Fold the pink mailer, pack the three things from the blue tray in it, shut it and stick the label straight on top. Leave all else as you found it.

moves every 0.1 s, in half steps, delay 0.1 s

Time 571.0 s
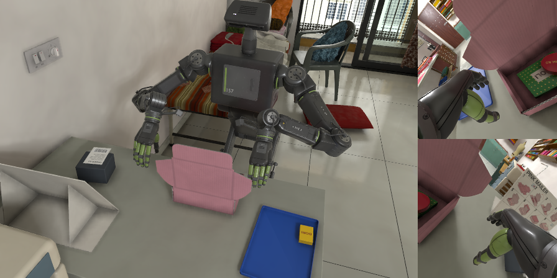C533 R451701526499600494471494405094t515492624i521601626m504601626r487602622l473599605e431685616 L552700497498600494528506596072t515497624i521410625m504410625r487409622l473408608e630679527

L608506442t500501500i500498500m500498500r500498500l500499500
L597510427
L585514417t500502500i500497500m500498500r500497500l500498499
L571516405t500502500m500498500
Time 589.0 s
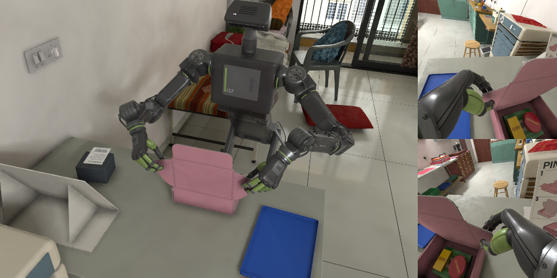C533 R465686494569571489472512405018t515530624i523563626m506563625r490540566l479539559e444684590 L539683471436572528527488595019t515470624i523436625m506435625r490460566l479461560e632676527

Rt500501500i500498500m500499500r500500499l500499500 Lt500497500i500502500m500502500l500500499
Rt500505499i500496499m500498499r500500499l500500499 Lt500499501i500502501m500503501r500500501l500500501
Rt500498501i500502501m500501501r500500501l500500501 Lt500497500i500501500m500501500l500499500
Rt500506498i500498499m500497499r500500499l500501499 Lt501490497i500504498m500505498r500500498l500499498
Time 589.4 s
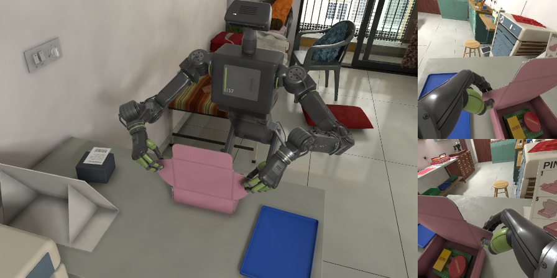C533 R465685494569571489472512405011t515535623i523560625m506561624r490540565l479539559e444684590 L539683472436571528527488595012t515466624i523439625m506438625r490460566l479461560e632676527

Rt500499500i500501500m500500501r500500501l500500501 Lt500498499i500502499m500502499r499500500l501500500
Rt500506498i500496499m500497499r500500499l500500499 Lt500494498i500504499m500504499r500500498l500500499
Rt501510497i499494499m500495498r500500497l501500497 Lt501491497i499505499m500505498r500500497l500500498
Rt501512496i499494498l501501497 Lt501488496i499506499m500505498l501500497
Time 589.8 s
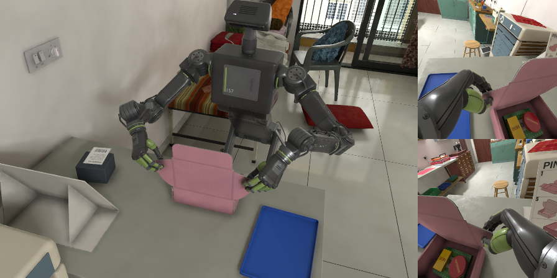C533 R465685494569571489472512405006t515538622i523558624m506559624r490540565l478539559e444684590 L539683472436571528527488595003t516460622i523443624m506442624r490460565l479460558e632676527

Rt500494502i500503501m500502501r500500502l500500502 Lt501494498i499503499m500502499r500500497l501499498
Rt500499501i500501500m500500501r500500501l500500501 Lt500496499r500500497l501499498
Rt501505498i500497499m500497499r500501498l500500498 Lt500498500i500502500m500501500l500500498
Rt501511496i499494498m500494497r500500497l501500497 Lt500500501i500501500r500500497l500500498
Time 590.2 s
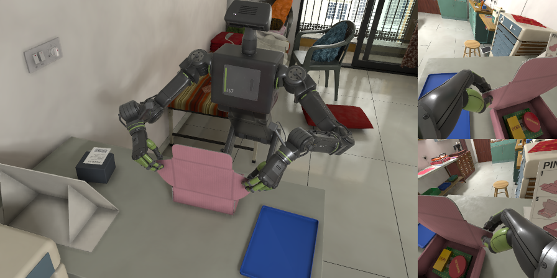C533 R465685494569571489472512405004t516539622i523558624m506558624r490540564l479539558e444684590 L539683472436571528527488595000t516458622i523444624m506443623r490460561l479460555e632676527

Rt500505499i500497500m500497499r500500497l501501498 Lt500499500r500499498l500500498
Rt501508498i499495499m499495499r500500497l501501498 Lt501493497i500504499m500504499l500499498
Rt501508497l500500498 Lt501489495i499505498m500505498r500499498
Rt501510497i499494498m500494498r500500497l500500498 Lt501489495i499506498m500505498l500499499
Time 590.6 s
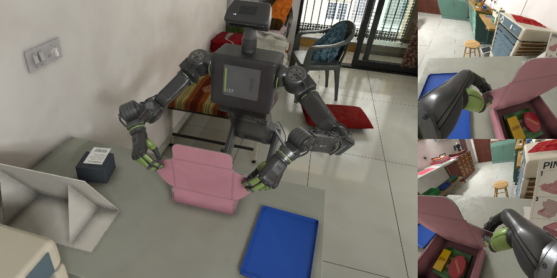C533 R465685494569571489472512405000t516542622i523556624m506556624r491540560l479540554e444684590 L539683472436571528527488595000t516458623i523444624m506444624r490459558l479459553e632676527

R502500504498500501500t501510496m500494497l500500498 L502498504498500501500t501489496i499506498r500499498l500499499
R505502517486502504500r499501498 L504500516486500504500m499505498
R509502531473502507500i499494498l500501498 L508502529473498507500r499499499l500500499
R510504539467502509500r500501499 L510504539467498509500r499499499
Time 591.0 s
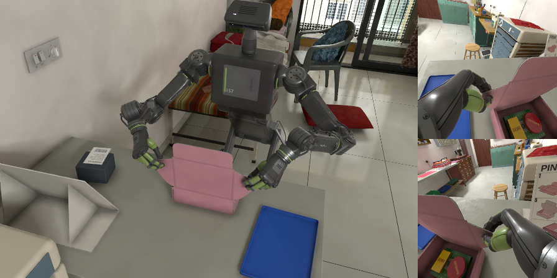C533 R465685495568571483471504404000t516542622i523556624m506555624r490541558l479540552e443686592 L539683473434572522527495596000t516458622i523444624m506444624r490458556l478458551e634677528

R510508539467504509500 L510506539467498509500
R511510537467504509500i499493498r500501499l500501500 L509508537467498509500e544512544
R510510535467502509500 L508510536467498509500
R509514537469502509500 L508514540467498509500
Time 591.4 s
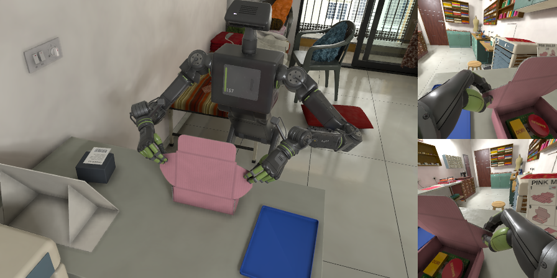C533 R468686503562569463470478407000t516542622i523556625m506555624r490542557l478542551e444696606 L542684480428570503524522595000t516458622i523444624m506444624r490457556l478458551e644680537

R511518541469504509500 L509518542468498511500
R512524545466506508500 L508524546468496511500
R512528545468506507500 L508526546470494510500
R509520531484512498500 L505520533487488510500
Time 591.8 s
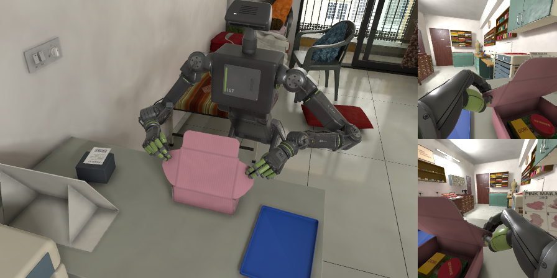C533 R470690512555560443469451418000t516542622i523556625m506555624r490542556l478542551e450707626 L544688489423561482518549586000t516458622i523444624m506444624r490457556l478458551e650691555

R505510513500520489500 L498508516506482508500
R503502501511522485500 L495502504518476506500
R501500497515524483500 L496498500522474506500
R502498495516526482500 L495496498523474508500
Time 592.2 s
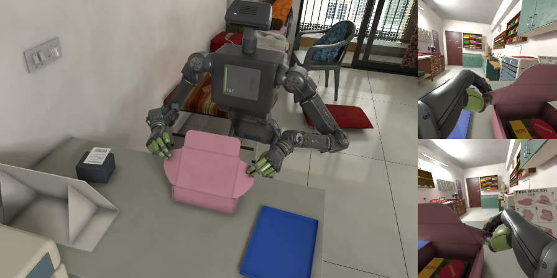C533 R471690513551558436451458423000t515542622i523554625m506556624r490542556l478542551e461713627 L544688491423558474501541591000t515458622i523445624m506443624r490457556l478458551e642702561

R502498495517526484500 L493496499522474506500
R505498496517526484500 L491496499521472504500
R507500497517528484500 L490496502520470502500m500508497e432530487
R509500496518528486500i499496498m499491496r500501499e537506463 L490496502520472502500
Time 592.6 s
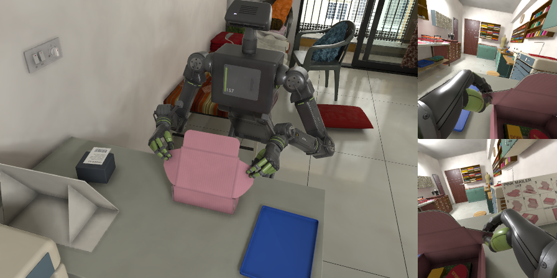C533 R471690512546559434434472430000t515542622i523554624m506558625r490542556l478542551e469716621 L544688490426560469482528594000t514458622i523446624m506442625r490457556l478458551e632708561

R511498495518528486500e518498464 L488496503520472502500
R514500498514530488500e515496468 L484498509520470502500
R520502500513530490500e518498471 L482498514516468502500t504490496m499510495
R524502501513530490500e517496469 L478498516514468503500
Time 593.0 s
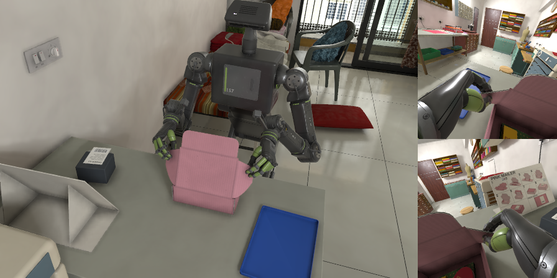C533 R472689512536563431418486445000t514542622i523554624m506558625r490543556l478542551e475717614 L543687491433563461461514591000t514457622i523446624m506441625r490457556l478458551e617713558

R530502500511530491500e516494465 L473498518513470501500
R554506495508528492500e518494464 L450502525510472502500e422498479
R573506489505522496500e519492462 L431502533505478502500e426492479
R556506489504512498500i499492497m500495498e513492475 L447500524503488501500i499508497m500504499e448494489
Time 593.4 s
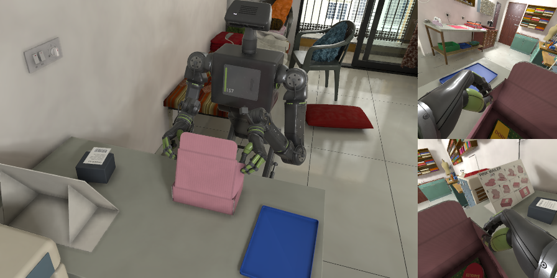C533 R480689512523565427407493465000t517541623i523558625m506554624r490543556l478542551e479716607 L536687495442565452441507580000t517459623i524442625m506446623r490457556l478458551e600714556

R530504494 Lt498488495i498512496m500501500
Rt496510497m500496499 L485498506500504500500t495489496
Lt497488495m500504498
hold
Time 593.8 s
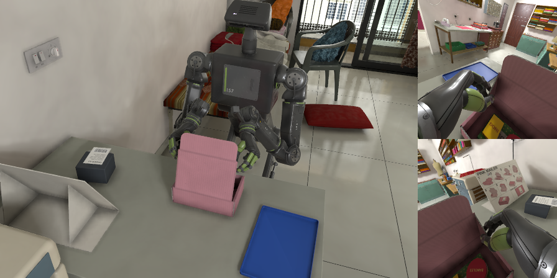C533 R483689511518566427405494470003t520541623i523563626m506555624r490543556l478542551e480715604 L532688496445566449436507577004t520458623i523434627m505445623r490457556l478458551e593713555

R514502496499494498500t495510496m500495498 L490500506
R519504499497502499500e497498497 L492502506501504502500
R522506500497512497500e496496491 L492504508499502503500
R522506500497516497500t494509496e511498489 L494506507499502503500
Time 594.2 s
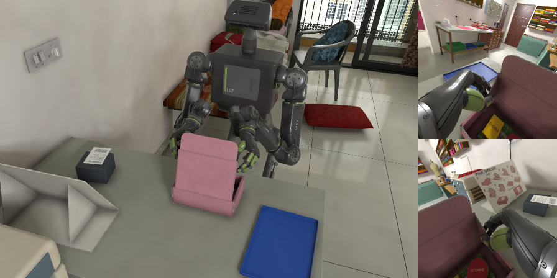C533 R484690511514565425403494477003t519542623i523563626m506556624r490543556l478542551e480714603 L533688496445565447435507576003t520458623i523435627m506445623r490457556l478458551e593714555

R522508500497516497500e524500490 L494506507499502503500
R519506499499508498500 L493504505
hold
hold
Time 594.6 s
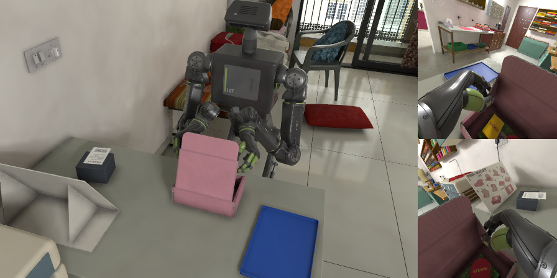C533 R486690512506563423401494487002t518542622i524563626m506556625r490543556l478542551e483714601 L533689497446564446434507575003t520458623i523435627m506445623r490457556l478458551e594714556

hold
R515520509494496502500t494509496i498485495 L498518512494506502500
R520536522488496503500e479516554 L503536523486510504500
R522544526484494504500e456510562 L505542528484512504500
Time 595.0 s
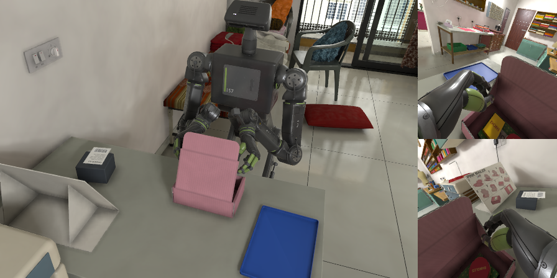C533 R486693513505561421401493488002t517542623i523563626m506555625r490543556l478542551e484715603 L534691498445562444435509575003t519458623i523435627m506446623r490457556l478458551e596715558

R516548524485494506500e449504558 L503544527485510506500
R512552519487494505500e460504560 L501546523485510506500
R507552517488496503500m500496499e478506557 L501544519486510504500
R505538513491506499500e503508533 L503532512492510501500
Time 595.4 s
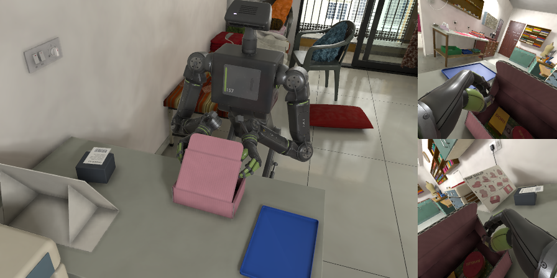C533 R488702519503550413402487489002t515541623i523561626m506555625r490543556l478542551e474717619 L536701502440551439438517576003t519458623i523436627m506446623r490457556l478458551e614717569

R503524507496516495500i498485495e516506502 L502518506496512500500
R503516503497520493500e525504487 L503508501497512499500t500488495i499514496
R501514502497522493500e531504487 L503506501499510498500
R501512502500514496500 L501504502
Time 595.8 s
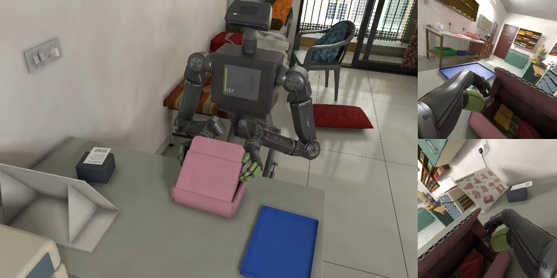C533 R487705520491545411401491505000t514541623i523558625m506554625r490543556l478542551e479719618 L538704503437550441442520579002t519459623i524437626m506446623r490457556l478458551e620716570

hold
R502504499t500510496i498489496m500497498
R502504499
Rt501513495i498488495m500496497 L494498500t501490497i499509498m500503499
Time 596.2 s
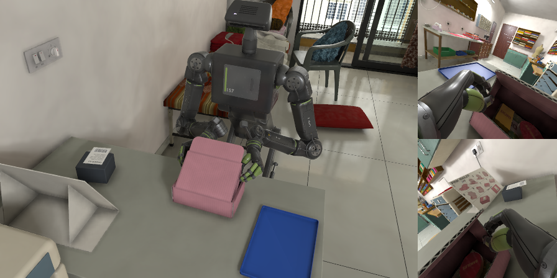C533 R487705520490546412401491507000t514541622i523558625m506554625r490543556l478542551e480719618 L538704503436550441442520579002t519459623i524437626m506446623r490457556l478458551e621716570

Rt501516494i498486495m500494497 L498494494507508495500t500497499i500503499m500501500
Rt501516493 L500490489514514492500t500501500i500499500m500499500
Rt501516493 L504488488518520490500t500503500i500497500m500497500
Ri497486494m499493497 L508486488517524489500t500499500i499500500m500499500
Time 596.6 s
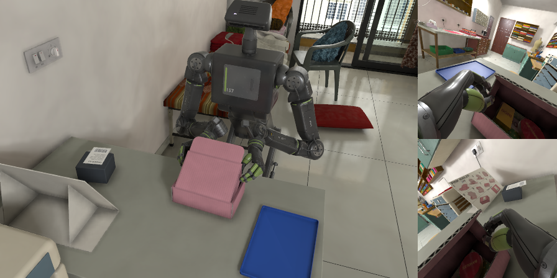C533 R487705520490546412401491507000t515542623i524557625m507555624r490543556l478542551e480719618 L538703501435556449448516584005t519461623i524436627m506446623r490457556l478458551e622714567

L516486496511534489500t500501500i500499500m500498500
L519490505502546490500t499506500i500496499m500494500r500500501l500500501e598434465
L526488506498552490500t497519499i500486498m500483501r500501504l501501504e616410467
L533488501496552491500t495521499i500486498m500484502r501503505l500501503e617388468
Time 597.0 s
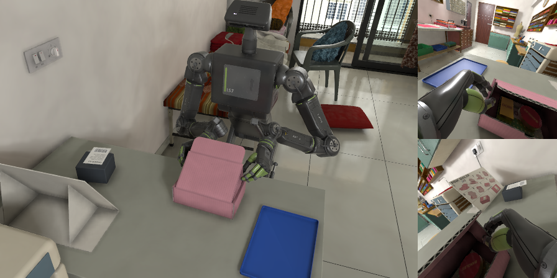C533 R487705520490546412401491507000t514541623i523556625m507554624r490543556l478542551e481719618 L541701502428564473476514596016t519467624i524432626m506440623r490458556l478458551e635705559

Rt502517493 L537486495497552493500i500494499m500488501r500502506l501502505e610368472
L538484488499552492500t498504501i500501501r500501503l500500503e590358471
L537482485499550492500t500498501i500504501r500500502l500500503
L534484484499546492500m500499501r500500502l500500502
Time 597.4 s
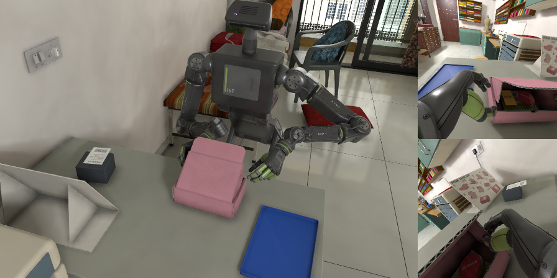C533 R488706520490546412401491507000t515541623i523556625m506554624r490543556l478542551e481719618 L549699502427569500516517597045t515484624i524423626m506426625r490460562l478460557e658679552

L528486484498532494500t500498500
L515490489r500500502
Lr500500502l501500501
hold
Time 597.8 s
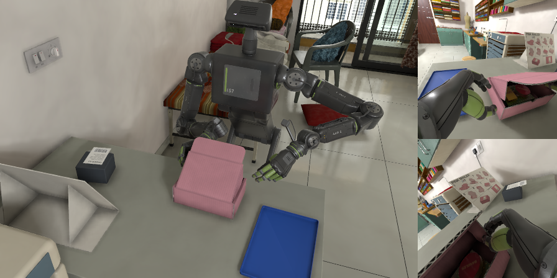C533 R488706520490546412401491507000t515541623i523556625m506554624r490543556l478542551e480719618 L553697500431571512534517592042t515482624i524425626m506425626r490460565l478460558e663660549

hold
Rt503518493 Ll500501501
hold
L496500502
hold
L497498499
hold
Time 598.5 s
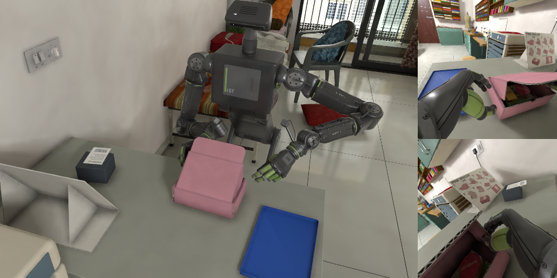C533 R488706520490546412401491507000t515541623i523556625m506554624r490543556l478542551e480719618 L553697500431571513534517592042t515482624i524425626m506425626r490460566l479461560e663661549

hold
hold
Lt500503501i500495501m500498500r500500501
Lt500512502i499486502m500491501r500501514l501501504
Rt504518492 Lt500523500i498476500m499480501r498489539l501500525
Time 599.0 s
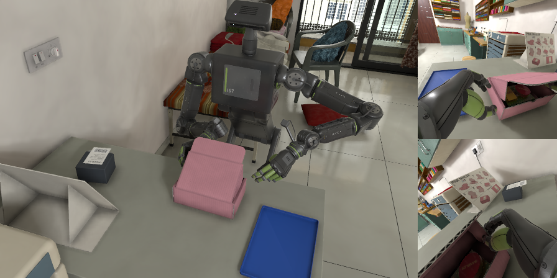C533 R488706520490546412401491507000t515541623i523556625m506554625r490543556l478542551e480719618 L553697500431571512534517592051t515486625i524419627m506422626r490461570l479462561e663661549

Lt500525498i497477498m498477501r497454553l497476545
Lt500519497i498484496m498479498r496439539l492441538
Li499493498m499488498r500452515l492438515
Lt500503499r501476500l496463498
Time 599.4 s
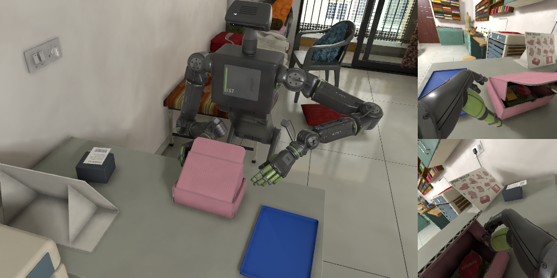C533 R488706520490546412401491507000t515542623i523556625m507554625r490543556l478542551e480719618 L553697500431571512534517592096t515511623i521398625m504397626r486411624l474422609e663661549

Lr501488498l500488496
L496494502497500497500t500499500i500501500m500501500r500495498l501496498
L486466497487502484500t500498500i500501500e489498483
L475434491474504470500t500496501i500501500r500503500l501500500
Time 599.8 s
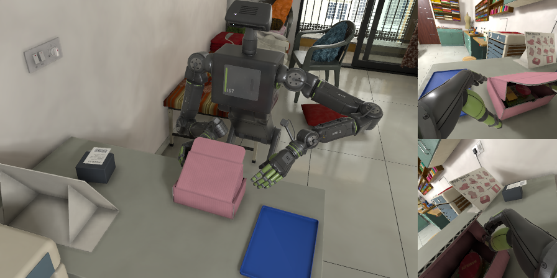C533 R488706520490546412401491507000t515542623i523557625m507554625r490543556l478542551e480719618 L552694499434575510536519591096t515511623i521399626m504395625r488395621l472398604e662661547

L469420489469506461500i500499500m500503500l500501500
L468422492468506459500t500496501i500500499m500505500r500504500l500502501
L467424494468506459500t500491502i500498500m500501501
L462428496468506459500t500497500i500500499m500504500r500503500l499499500
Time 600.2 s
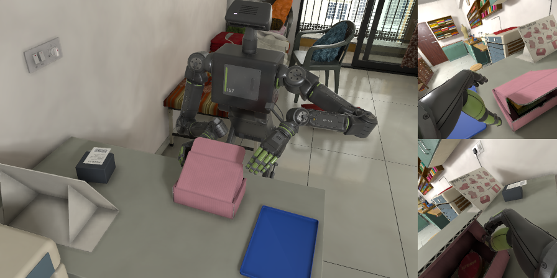C533 R488706520490546412401491507000t516542623i523556625m507554624r490543556l478542551e480719618 L547680497456590494545528585092t515507624i521401626m504399625r488399622l473400604e654664538

L441444509475504467500t500495501i500501500m500502500r500501500l500501501
L418462526483502475500t500489502i500506502m500504500
L406486535492502486500t500502500i500501500m500501500e378498441
L406502539500500494500
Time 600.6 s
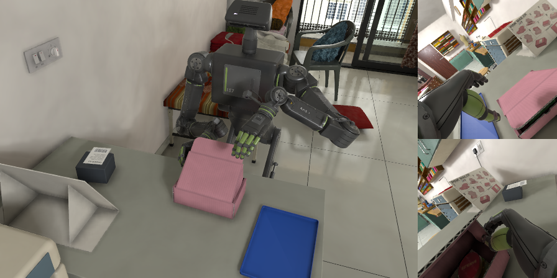C533 R488706520490546412401491507000t516542623i523556625m507554624r490543556l478542551e480719618 L534669499476595480555530578080t515497626i521403627m504401626r488401622l472401605e631664521

L411510541
L418514543502500499500t500503499
L443522539
L468524533
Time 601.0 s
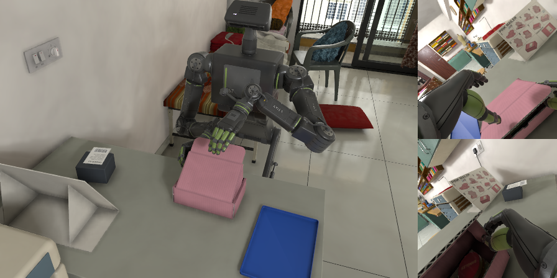C533 R488706520490546412401491506000t516542623i523556625m507554624r490543556l478542551e481719618 L515673508478596481555528579088t515504625i521402625m504402625r488401622l472401605e607666514

L489516520
hold
L502500504
hold
Lt500502500
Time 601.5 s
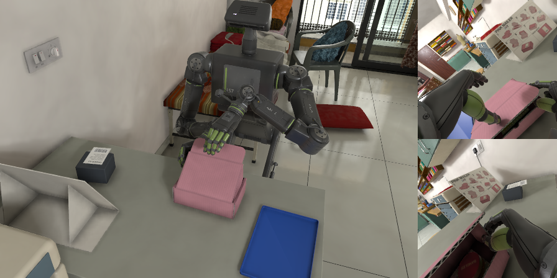C533 R488706520490546412401491506000t516542623i523556625m506554624r490543556l478542551e480719618 L513676511478596481555528579087t515504625i521402625m504402625r488401622l472401605e602668515

hold
Lt501502500
L503500503t501502499
hold
Lt500503499
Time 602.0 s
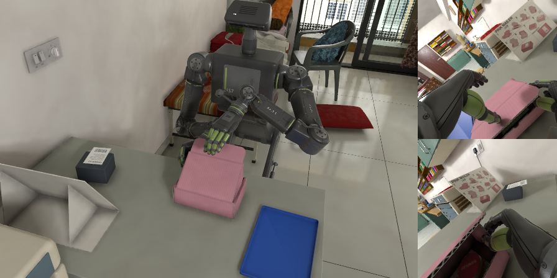C533 R488706520490546412401491506000t516541623i523556625m506554624r490543556l478542551e480719618 L513676511478596481555528579087t516504625i521402625m504402625r488401622l472401605e603668515

hold
hold
R496494502505486502500t502509497i499494498m500497499 Lt499503499
R494492500512470504500t500501500i500500501m500500501
R492490501513466505500t500498500i500502500m500502500 L499498503t499503499
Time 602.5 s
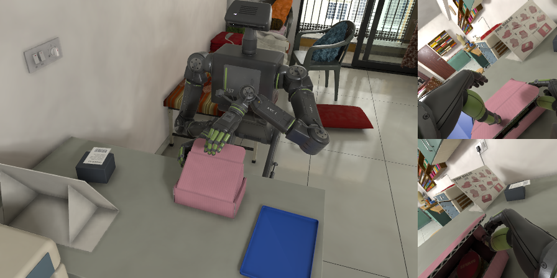C533 R487706520496549413400490499000t516540623i523557625m507554625r490543556l478542551e479719619 L513676511478596481555528579088t516504624i521402625m504402625r488401622l472401605e603668515

R492490501513466505500t500501499i500500499m500501499
R493490503513464505500t500500499i500502499m500503499e434474508 Lt499503500
R493488505513464505500t500503499i500500499m500501500e428470510
R491488510512458508500t500489500i500513501m500514501r500499502l500499501e418460521 Lt498502500
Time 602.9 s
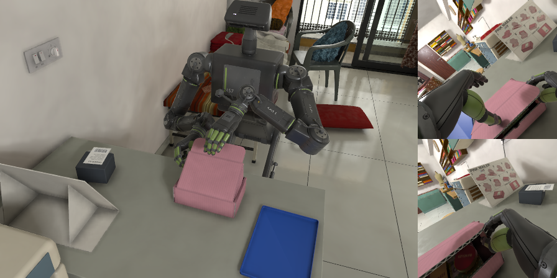C533 R487705520517558420405488472007t515536624i523559625m507556624r490543556l478542551e466715621 L513676511478596481555528579090t515506624i521402625m504402625r488401622l472401605e603668515

R490488517508450510500t500492500i500510501m500509501r500497503l500500503e402446536 Lt498501500
R486488523506444510500t499481499i500519500m500516501r500498506l500499504 Lt499500500
R480488526504444509500t499483499i500508500r500499504 Lt499499500
R471484523504442509500i501503500l501498505
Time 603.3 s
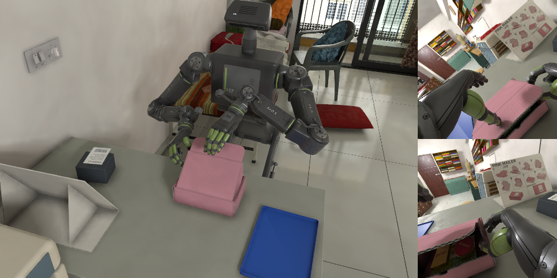C533 R484703524543565438427484434042t515518624i523577625m507573626r490540561l478541555e440699631 L513676511478596481555528579090t514507624i521402625m504402625r488401622l472401605e603668515

R463482520504444509500t500499501r500500502l501498503 Lt500499500
R460482514503450507500t500504501r500500502l501499503
R463484511502456506500t500505501i500499500r500500502 Lt501499500
R463486500500460511500t500499500i500503500m500504500r500500502 L503502503502500499500
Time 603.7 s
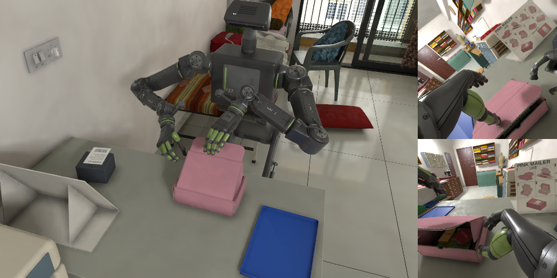C533 R477700529559570460459483410043t515517624i524575625m507575626r490540564l479539559e424674638 L513676511478596481555528579089t514505624i521402625m504402625r488401622l472401605e603668515

R461490475499460524500r500500502l500500501 L506512508
R462494455499460533500t500494500i500507500m500507500r500500502 L508522514504498498500t501500500
R465494447498460538500 L508528514505498496500
R468496450498460538500t500493500i500507500m500507500 L506526515505498496500t501501500
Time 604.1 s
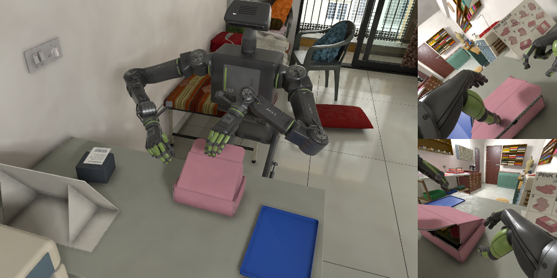C533 R469699522554580475487478403052t515513624i524580625m507581626r490540566l479539560e420665631 L514679513480597483555525580087t514504624i521402625m504402625r488401622l472401605e603670515

R472496453496458538500 L507526517e504510505
R478496453496456538500t500492500i500507500m500507500 L506526515504500498500t501502500e508508503
R488498451496456536500 L506528510505500496500
R500500448497456534500t500493500i500507500m500507500 L506528510505500496500
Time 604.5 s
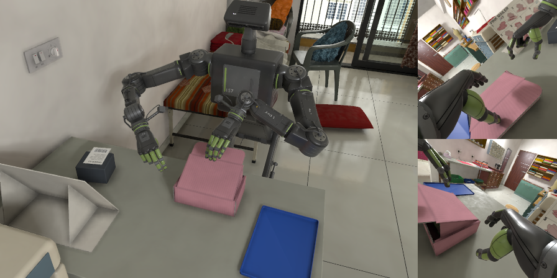C533 R462700512536593488525478406068t515506624i524588626m507588626r490540566l479539560e422664616 L514686516482597486555521581087t515504625i521402625m504402625r488401622l472401605e603672516

R517500447496454532500 L506528510506500498500t501502499
R535500449497452529500t500493500i500507500m500507500 L506528510506500498500t501502499
R554502447497450525500 L506528508506500498500
R569502447496448521500t500493500i500507500m499507500 L503530507505500496500t500503499
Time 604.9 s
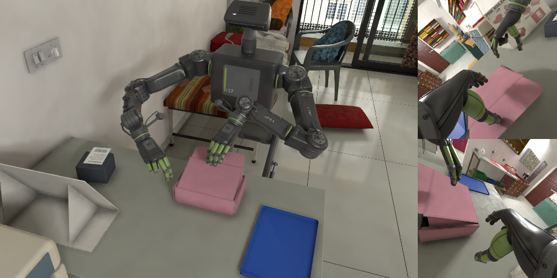C533 R466700500518598496561486422083t515498624i524596626m507596626r490540566l479539560e429664596 L515692518485598490555516582088t516504624i521402625m504402625r488401622l472401605e604675518

R577502446496448521500 L503530507505500496500
R581504449497454519500t501495499i499505499m500505499e583474403 L503530507506500498500
R587508455498462516500e585476419 L504530505506500498500
R593510463498474512500m500502500e580486438 L502528506505500496500t499501500
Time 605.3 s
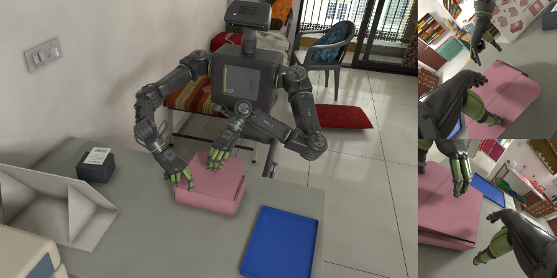C533 R485702487504600499588496453096t515491624i523603625m506603625r490540566l479539560e450659570 L516700519488599495556511582090t516506624i521402625m504402625r488401622l472401605e605679520

R596512475500488504500t500499500e568498454 L502528506505500496500
R580510484e549502471 L500524504t499500501
R541506494 L499512503502500499500
R511500500 L499502503t499499501
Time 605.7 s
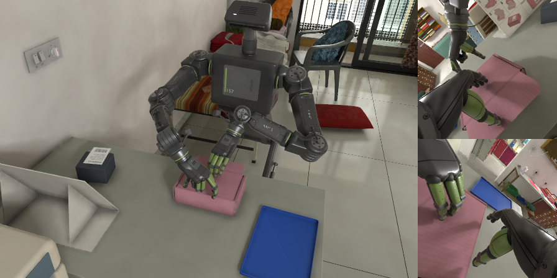C533 R501705483502600500591498458096t515490624i523604625m506604625r490540566l479539560e460659564 L516705520490599498556507583090t515506624i521402625m504402625r488401622l472401605e606681521

hold
Lt500499500
hold
Lt500499499
